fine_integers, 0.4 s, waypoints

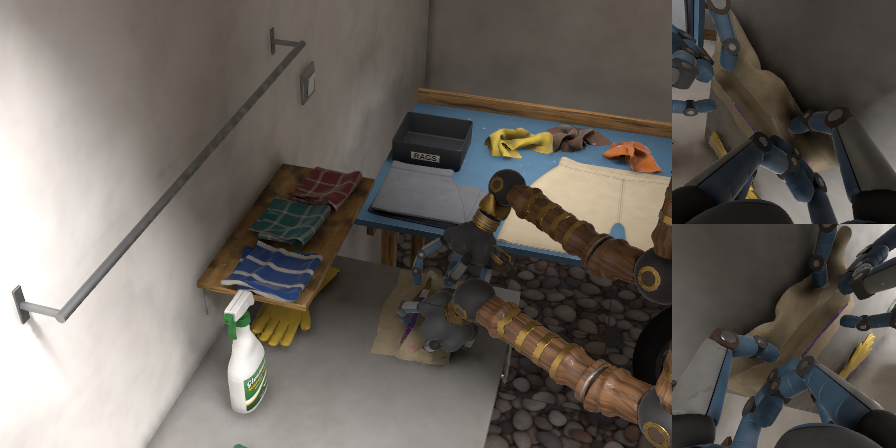R 528 -248 948, 37 38 -85, 91 0 40, 62, tips 0 -22 163, -26 0 109, 0 60 179, 16 0 140. L 523 -122 933, 36 -46 -81, -91 1 -41, 64, tips 0 24 171, -27 0 110, 0 -60 179, 15 0 140. Base. Camera 279 1205 2206, 26 -76 -59, -95 -32 -1
52761,-24820,94770,20336,22053,8625,6188,0,-2185,16347,-2640,7,10934,-25,5963,17866,1650,14,14039,52286,-12167,93307,19717,-22017,9433,6405,0,2392,17146,-2669,-14,11020,-8,-5973,17904,1529,38,13972,0,0,0

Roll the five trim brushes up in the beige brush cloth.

52796,-24809,94748,20385,22047,8519,6513,0,-2465,16548,-2523,4,11298,-17,5953,17873,2330,7,13041,52231,-12116,93300,19774,-21951,9300,6421,0,2461,17250,-2620,-17,11428,-14,-5955,17905,2123,28,12939,0,13,1
